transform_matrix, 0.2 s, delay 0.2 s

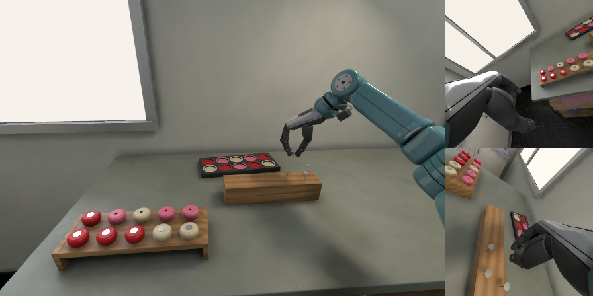R 564 -549 146, 0 0 -100, 90 45 0, 6, tips 16 36 124, 24 57 126, 7 57 125. L 423 115 327, 0 0 -100, -100 0 0, 66, tips 15 -7 124, 21 -87 126, 4 -87 125. Base. Head -34 24. Camera 207 -51 417, 76 -50 -41, -55 -83 0
right matrix: -0.445 0.895 -0.001 0.564 0.895 0.445 0.001 -0.549 0.001 -0.001 -1.000 0.146; gripper: 0.006; thumb: 0.016 0.036 0.124; index: 0.024 0.057 0.126; middle: 0.007 0.057 0.125
left matrix: 0.000 -1.000 0.000 0.423 -1.000 0.000 0.000 0.115 0.000 0.000 -1.000 0.327; gripper: 0.066; thumb: 0.015 -0.007 0.124; index: 0.021 -0.087 0.126; middle: 0.004 -0.087 0.125
base: 0.000 0.000 0.000
head: -0.587 0.426

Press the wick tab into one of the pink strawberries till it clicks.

right matrix: -0.446 0.895 -0.002 0.567 0.895 0.446 0.000 -0.489 0.001 -0.002 -1.000 0.184; gripper: 0.007; thumb: 0.015 0.036 0.124
left thumb: 0.014 -0.006 0.124; middle: 0.004 -0.088 0.125
